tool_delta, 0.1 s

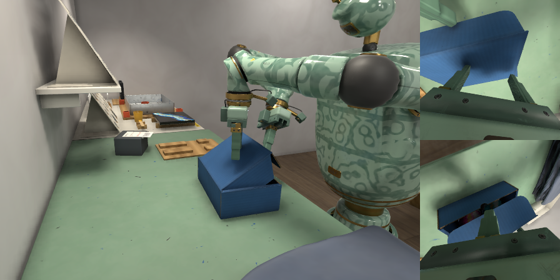R 175 263 749, -27 82 -50, 33 -41 -85, 0. L 77 236 669, 0 100 -2, -16 -2 -99, 85. Base. Camera 391, 1 30 95, 100 -2 0

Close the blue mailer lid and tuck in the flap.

R490493516500499500500 L502500506500500500499 B500500500
